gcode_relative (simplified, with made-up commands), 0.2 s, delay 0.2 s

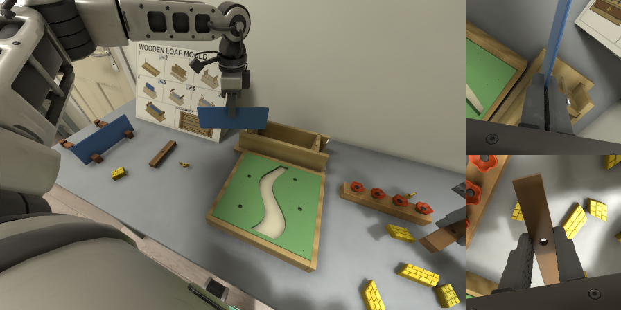R 393 -292 971, 0 0 -100, -69 -73 0, 23. L 498 224 1022, 0 0 -100, 91 41 0, 2. Base. Head 26 47. Camera 112 35 1298, 61 30 -73, 44 -90 0

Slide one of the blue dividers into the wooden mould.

T1 G91 G1 X0.0 Y0.0 Z0.0 A0.0 B0.0 C0.0 S0.2
T2 G91 G1 X17.0 Y-44.7 Z0.8 A0.0 B0.0 C-6.5 S0.1
